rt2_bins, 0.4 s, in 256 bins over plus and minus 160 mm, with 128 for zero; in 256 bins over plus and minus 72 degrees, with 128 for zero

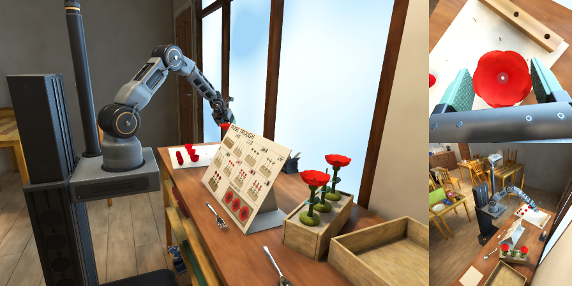R 602 315 211, 49 44 -75, 67 -75 0, 77. Base. Camera 91 -939 500, 32 90 -28, 94 -33 0

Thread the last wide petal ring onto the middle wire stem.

0 123 49 177 128 128 121 72 128 128 128
